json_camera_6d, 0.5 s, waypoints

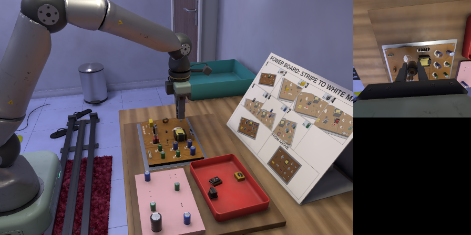R 12 -15 951, 2 87 49, 21 48 -85, 25. Base. Camera 561, -1 -87 -49
{"arm": {"position": [0.012, -0.015, 0.951], "rotation": [0.977, -0.122, 0.175, 0.213, 0.478, -0.852], "gripper": 0.025}, "base": [0.000, 0.000, 0.000]}

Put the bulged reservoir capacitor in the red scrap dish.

{"arm": {"position": [0.096, 0.065, 0.799], "rotation": [0.967, -0.137, 0.215, 0.255, 0.476, -0.842], "gripper": 0.023}, "base": [0.000, 0.000, 0.000]}
